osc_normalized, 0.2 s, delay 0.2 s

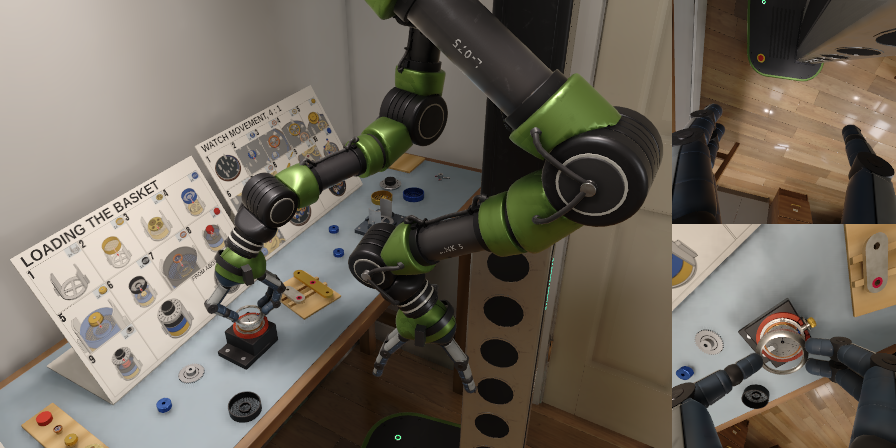R 323 193 924, 0 0 -100, -64 -77 0, 41, tips 0 -29 129, 12 29 131, -12 28 131. L -16 222 913, 2 -1 -100, -100 -4 -2, 126, tips 0 75 145, 12 -74 147, -12 -74 147. Base. Camera -200 901 1649, 36 -77 -53, -92 -38 -7

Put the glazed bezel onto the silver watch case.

[0.001, -0.001, -0.024, 0.000, 0.000, 0.000, 0.60, 0.000, 0.000, 0.000, 0.000, 0.000, 0.000, 0.000, 0.000, 0.000, 0.000, 0.000, 0.000, 0.000, 0.000, 0.000, -1.00, 0.000, 0.000, 0.000, 0.000, 0.000, 0.000, 0.000, 0.000, 0.000, 0.000, 0.000, 0.000]
